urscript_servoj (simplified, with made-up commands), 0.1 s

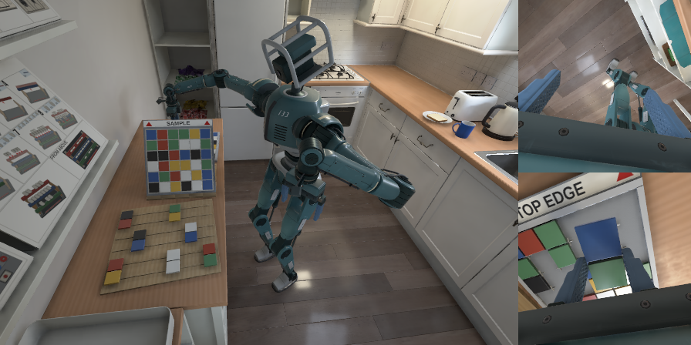R joints 101 77 -116 61 -81 79 14, 406 -635 127, -2 0 -100, -52 -86 1, 46. L joints 124 97 -96 128 -75 114 -125, 271 401 296, 0 0 -100, 34 -94 0, 110. Torso joints 473. Base. Camera 682 816 876, -41 -67 -62, -87 49 4
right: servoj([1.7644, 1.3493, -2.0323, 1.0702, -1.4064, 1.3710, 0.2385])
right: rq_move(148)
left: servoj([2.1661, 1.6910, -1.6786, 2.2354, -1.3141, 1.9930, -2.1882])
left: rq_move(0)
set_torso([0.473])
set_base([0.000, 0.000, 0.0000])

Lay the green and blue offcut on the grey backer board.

right: servoj([1.6347, 1.2983, -2.0728, 0.9077, -1.2881, 1.2470, 0.0433])
right: rq_move(171)
set_base([0.000, 0.000, -0.0001])
